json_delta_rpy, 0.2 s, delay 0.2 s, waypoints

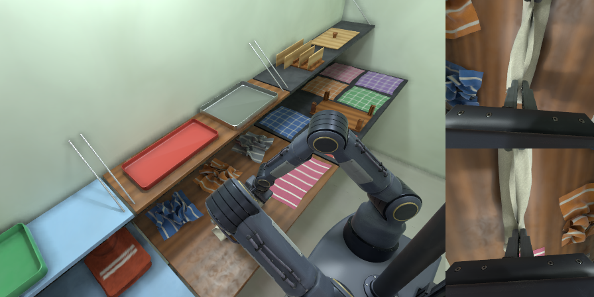R 493 -47 97, 31 0 -95, 95 0 31, 2. L 498 88 98, 31 0 -95, -95 0 -31, 7. Base. Camera 80 439 1013, 55 -47 -69, -71 -69 -10

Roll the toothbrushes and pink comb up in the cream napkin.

{"right": {"position": {"x": -14.5, "y": 4.0, "z": -18.3}}, "left": {"position": {"x": -25.9, "y": 5.2, "z": -17.8}, "rotation": {"roll": -0.2, "pitch": 0.2, "yaw": 0.0}}, "base": {"forward": 0.3, "left": 0.5, "turn_left": 0.0}}
